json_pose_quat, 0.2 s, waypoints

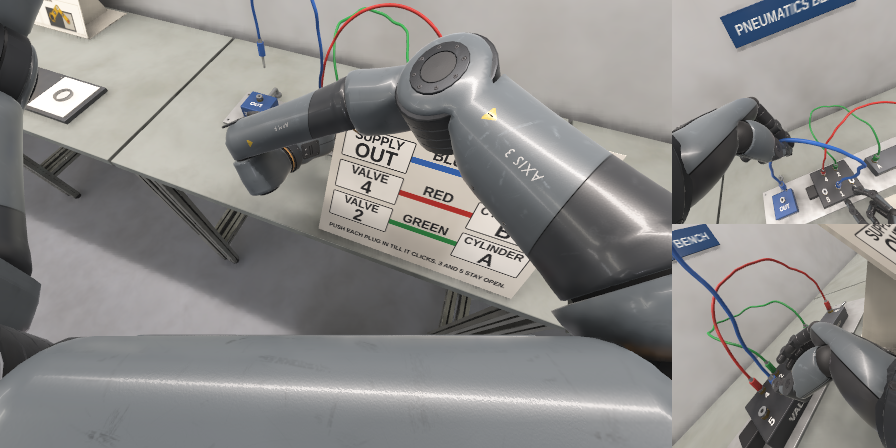R 630 40 111, 95 1 -32, 3 -100 5, 22, tips 15 27 123, 25 66 125, 6 66 125, -13 40 66. L 733 119 390, -10 -32 -94, -94 35 -2, 0, tips 16 -43 124, 24 -51 125, 6 -46 124, -14 -43 57. Base. Head 0 62. Camera 115 0 559, 47 0 -88, 0 -100 0
{"right": {"position": [0.630, 0.040, 0.111], "rotation": [0.010, 0.813, 0.026, 0.582], "gripper": 0.022, "thumb": [0.015, 0.027, 0.123], "index": [0.025, 0.066, 0.125], "middle": [0.006, 0.066, 0.125], "ring": [-0.013, 0.040, 0.066]}, "left": {"position": [0.733, 0.119, 0.390], "rotation": [0.134, 0.559, -0.811, 0.107], "gripper": 0.000, "thumb": [0.016, -0.043, 0.124], "index": [0.024, -0.051, 0.125], "middle": [0.006, -0.046, 0.124], "ring": [-0.014, -0.043, 0.057]}, "base": [0.000, 0.000, 0.000], "head": [0.000, 1.081]}

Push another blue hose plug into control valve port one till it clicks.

{"right": {"position": [0.620, 0.070, 0.131], "rotation": [-0.029, 0.792, 0.067, 0.606], "gripper": 0.027, "thumb": [0.016, 0.025, 0.123], "index": [0.025, 0.068, 0.125], "middle": [0.006, 0.068, 0.125]}, "left": {"position": [0.733, 0.129, 0.370], "rotation": [0.138, 0.527, -0.832, 0.102], "thumb": [0.022, -0.073, 0.109], "index": [0.022, -0.033, 0.117], "middle": [0.006, -0.033, 0.116], "ring": [-0.013, -0.042, 0.057]}, "base": [0.000, 0.000, -0.001]}
